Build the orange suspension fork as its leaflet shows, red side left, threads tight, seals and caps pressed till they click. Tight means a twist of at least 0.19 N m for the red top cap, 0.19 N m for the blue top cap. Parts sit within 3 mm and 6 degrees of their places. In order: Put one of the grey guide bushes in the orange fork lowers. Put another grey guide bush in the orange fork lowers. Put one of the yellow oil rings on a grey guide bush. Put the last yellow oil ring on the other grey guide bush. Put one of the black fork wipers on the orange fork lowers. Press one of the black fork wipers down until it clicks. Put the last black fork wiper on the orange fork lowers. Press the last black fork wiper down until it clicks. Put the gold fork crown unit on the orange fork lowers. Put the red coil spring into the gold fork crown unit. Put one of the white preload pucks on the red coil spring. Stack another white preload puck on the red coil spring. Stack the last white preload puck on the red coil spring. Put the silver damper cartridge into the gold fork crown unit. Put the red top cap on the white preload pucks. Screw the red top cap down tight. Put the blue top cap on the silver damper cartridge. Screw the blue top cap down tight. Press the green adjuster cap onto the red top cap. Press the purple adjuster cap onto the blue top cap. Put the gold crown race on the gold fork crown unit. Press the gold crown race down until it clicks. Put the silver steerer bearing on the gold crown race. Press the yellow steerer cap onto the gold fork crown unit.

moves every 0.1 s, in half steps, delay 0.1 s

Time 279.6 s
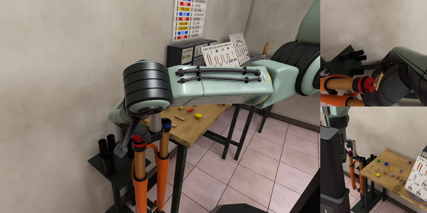C529 R489581351524586544412501547024t519526649i520586650m508552581r487550572e588528344

R509500500498424501500m500500503r500499506
R507500501498434501500m500500503r500499505
R505502502499444503500m500500503
R505504502498448501500
R505502502498452501500m500500503
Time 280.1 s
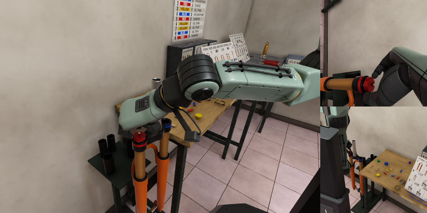C529 R490581351493586550401501485024t519526649i520586650m508552587r487549579e608531351

R503500501498472501500
hold
hold
hold
R501500502
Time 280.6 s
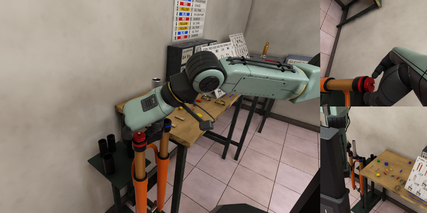C529 R490581351484587547405500468024t519526649i520586650m508552589r487549579e611531352

Rt500503500i500497500
R500500500501502502500t500506500i500494500
R497500499501506502500
R497500499500512500500t501504499i501495499
R497500499499522498500t502516496i502484496m500500498r500500498
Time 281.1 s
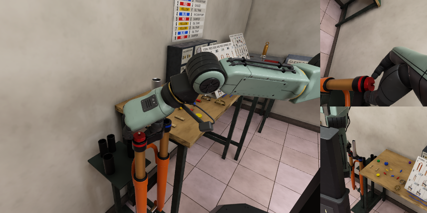C529 R490581351485587548404500471019t519529649i520583651m508552589r487549579e610531352

R496500497499540498500t503526492i504475492m500500496r500500496
R495500498500554500500
R493500499503558501500t504525493i504475492m500500496r500500497
R493500499502566499500m500500496r500500497
R491500500500578500500t504524493i504476493m500500496r500500497
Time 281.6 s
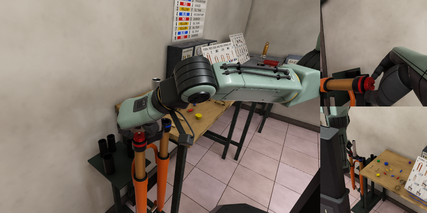C529 R490581351508587549401500516016t518531648i520581650m508552584r487549575e595530347

R490500503500584500500t504523494i503477494m500500496r500501497
R491500505501586497500t504522494i503479494m500500496r500501497
R492500507501586497500t505520495i503480495m500500496r500501497
R494500506500582500500t505518496i503483495m500501497r500501497
R497500506500580500500t505516496i502484496
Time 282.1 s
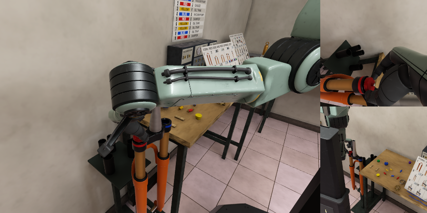C529 R489581352541587529443500582017t518531648i520581650m509552577r487550570e565519338

R498500508499576498500t505515497i502485497m500501499r500501498
R497500506499570498500i502486497r500501499
R498500505499564498500t504514497
R500500504499540498500t504512498i502487497
Rt504510498i502489497
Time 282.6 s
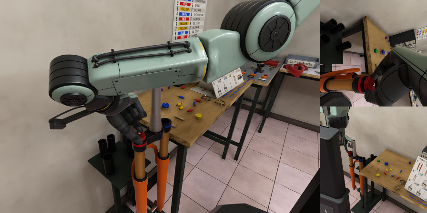C529 R489581352550587498504500600017t519531648i520582650m509554576r487551568e543505339

R500500500500502500500t503509498i501490497
Ri501491498
Rt503513497i501488497
Rt502508498i501492498
R499500498500496500500t500501500i500498500
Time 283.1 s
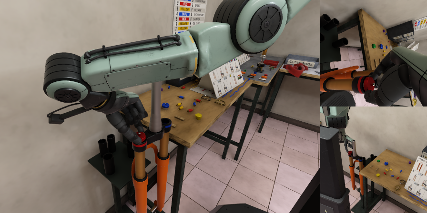C529 R489581352550587497507500600018t519531648i520582650m509554576r487551568e543504339

R501500497500482500500t500499500i500501500
R502500495500458500500t500499500
R502502492500438500500t500499500
R505502493500430500500t500499500i500501500
R506500494500426500500t500497500i500502500
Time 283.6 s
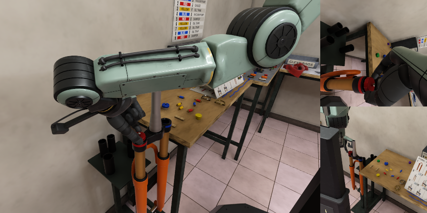C529 R489581351548587514471501596021t519529649i520584650m509554576r487551568e558515337

R506500494501422502500
R506502494501418502500m500500501r500499501
R509502495500416500500m500499506r500498506
R510502497500416500500t501500500m500498509r500497508
R511502499501420502500m499498509r500498508
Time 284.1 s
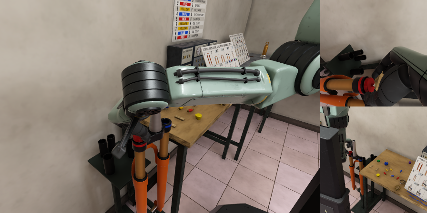C529 R489581351525586544413501548024t519526649i520586650m509553580r487549571e588528344

R509502500499424503500m499500507r500500506
R507500501498432501500r500500504
R507500501498442501500
R505502502498448501500m500501502
R505502502498452501500
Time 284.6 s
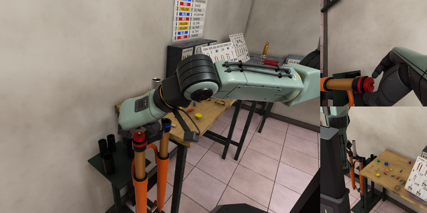C529 R490580351496587550400501491024t519527649i520587650m508552588r487548579e605531350

R504502503498470501500
R501500502
hold
hold
R500500500500502500500t500501500i500497500
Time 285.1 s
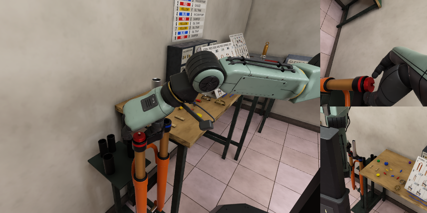C529 R490581351484587547405500468024t519527649i520587650m508553589r487548579e611531352

R500500500500506500500t500505500i500494500
R497500499501512502500i500494500
R497500499500522500500t500504500
R495502498500538500500t501506499i501493498
R493500499500552500500t502517496i503481495m500500497r500501497
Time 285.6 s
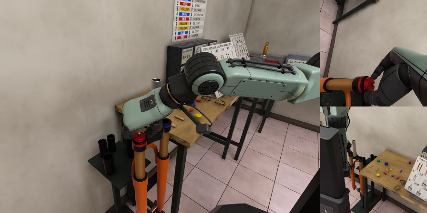C529 R490581351491587549402500482019t519529649i520583651m508553589r487548579e607531351

R493500499502556499500t503526492i504473491m500500496r500500496
R493500499502566499500t504526492i504475492
R492500502500578500500t504526492i504475492m500500496r500500497
R490500503500582500500t504524493m500500496r500500497
R490500503501584497500i503476493m500500496r500500497
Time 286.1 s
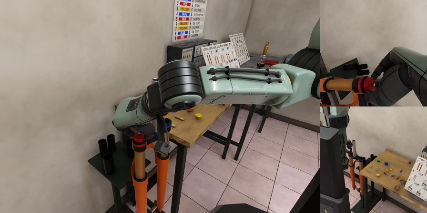C529 R489581351521587545410499544017t518531648i521581650m508553584r487549575e584527343

R493500504501584497500t505522494i503478493m500500496r500501497
R494500506500580500500t505521495i503479494m500500496r500501497
R495500507500578500500t505519495i503480494r500501497
R497500506499576498500i503481495m500500497r500501497
R497500506499572498500t505518496i503482495m500501497
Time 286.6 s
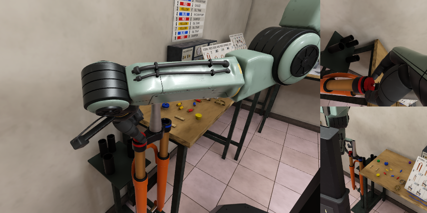C529 R489581352545587520460499591017t518531648i520581650m508553579r487550570e561517337

R497500506499568498500t505517496r500501498
R500498504499546498500i502482495r500502499
hold
R499500498i502483495
hold
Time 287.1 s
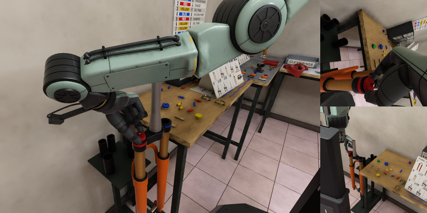C529 R489581352550586497507500600017t519531648i520581650m508554576r487552567e543504339

hold
R499500498500496500500t503514497i502485497
R499500498500488500500t501506499i501494499
R500500496500466500500t500499500i500500499
R501502493500444500500i500500499
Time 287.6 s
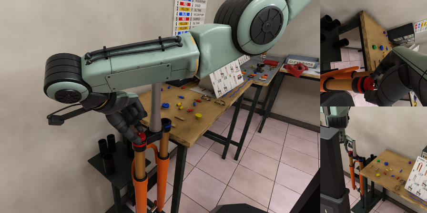C529 R489581352550586501499500600018t520531648i520582650m508554576r487552567e547508338

R502502492500432500500t500499500
R505502493500426500500t500499500i500500501
R508502493501424502500t500498500i500501500
R509502495501420502500t500497500i500502500
R509502495500416500500
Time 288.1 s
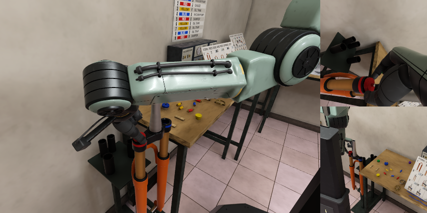C529 R489581351541587529443500582021t519529648i520584650m508554576r487552567e567520338

R509502495500414500500t500499500m500500501r500499501
R510502497498418501500m500499506r500498505
R510500501498422501500m500499507r500497508
R508500502499430503500m500500507r500497508
R507502501499440503500m500500507r500499506
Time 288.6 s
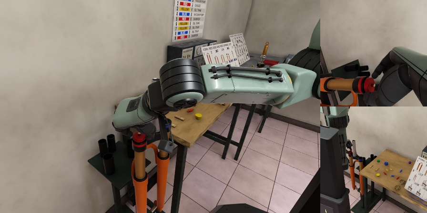C529 R490581351506587550401501510023t519527648i520586650m508553582r487549574e601530349

R507502501500446500500m500500506r500500504
R505502502500448500500m500499504
R504500503498464501500m500500502
Rr500500501
hold
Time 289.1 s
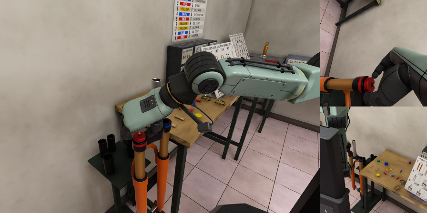C529 R490581351485587548405501469023t519527648i520586650m508552589r487549579e611531352

Rm500500501
hold
hold
R501500502500502500500t500502500i500498500
R500500500500504500500t500505500i500495500
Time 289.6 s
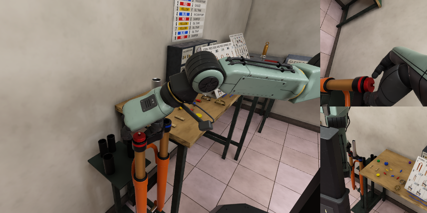C529 R490581351485587547405500469023t519527648i520586650m508552589r487549580e611531352

R499500498500512500500
R497500499500522500500t500499500i500498500
R495500498500538500500t502510498i502489497m500500498r500500499
R495500498500552500500t503523494i504477493m500500496r500500496
R493500499500558500500t503532490i505469489
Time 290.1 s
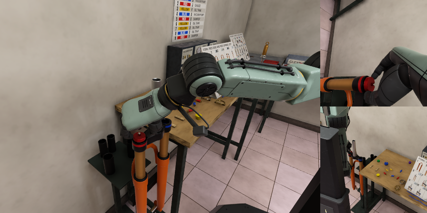C529 R490581351496587549400500492018t519530648i521582650m508552588r487549579e604531350

R493500499502566499500t504531490m500500496r500500496
R494500501502576499500t505532490i504470490m500500496r500500497
R493500504502582499500m500500496r500500497
R491500505502586499500t506530490i505471490m500500496r500500497
R492500507500586500500t505526492i504474492m500500496r500501497
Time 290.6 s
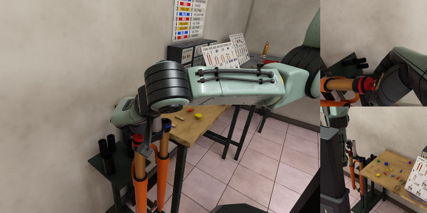C529 R489581351529587541419500558015t517532648i520581650m508552582r487549573e578525341

R495500507500582500500t506522494i504478494m500500496r500501497
R495500507499578498500t506519495i503481495r500501497
R498500508499574498500t505516496i502483496m500501498r500501497
R499500507499570498500t504514496i501486496
R499500507499566498500t504513497m500502499r500502499
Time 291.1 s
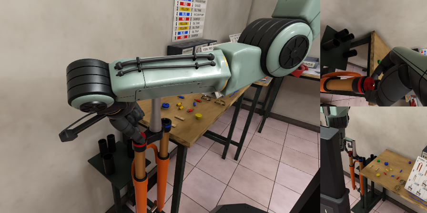C529 R489581352548587513475500597016t518532648i520581650m508553577r487550569e555513337

R500500504500542500500t503513497m500501499
R499500503500514500500t503519496i503481495
Rt504524493i504476493
R501500497500500500500t504525492i504476492
Rt504525493i504476493
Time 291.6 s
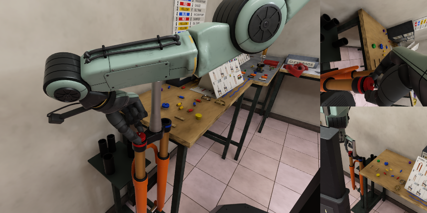C529 R489581352550587497507500600017t519532648i520581650m508554576r487552568e543504339

Rt503519495i503481495
R500502500500496500500t502506499i501493499
R499502498500490500500t501499500i500500499
R500504496500468500500t501498500i500500499
R502504495500442500500i500500499
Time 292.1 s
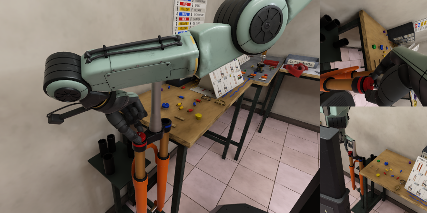C529 R489580352550587499501500600018t518532648i520583650m508554576r487552568e546507338

R503502494501430502500t500498500
R505502493501426502500t500498500i500502500
R507502492500424500500t500498500
R508500493500420500500
R507500496501416502500
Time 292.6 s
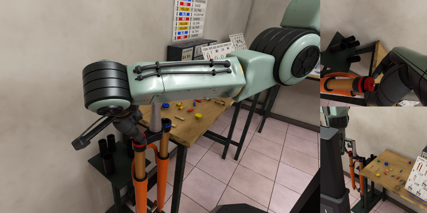C529 R489581351540587530438501578022t519528648i520585649m508554576r487552568e573523339

R509500495501414502500t500499500m500499505r500498504
R510500497501416502500m500498508r500499506
R509500500501420502500m500498509r500499506
R508500502499428503500t501499501m500500507r500499506
R507500501498438501500m499500505r500498505
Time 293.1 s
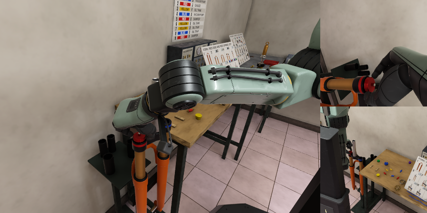C529 R490581351510586549402501519022t519527648i520585649m508552583r487551573e596530347

R505500502500446500500r500498505
R505498502499448503500i499500501m500500502
R504498503499462503500
R501498502499484503500m500501501
R500500500500496500500
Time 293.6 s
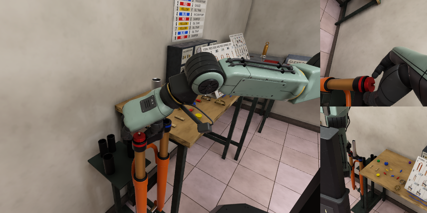C529 R490581351484587548405500469023t520526649i519586650m508552589r487548580e611531352

hold
Rt500502500i500498500m500500501
Rt500505500i501494500
R501498502500504500500t500505499i501494499
R501498502500510500500t501515496i502485496m500500497r500501497
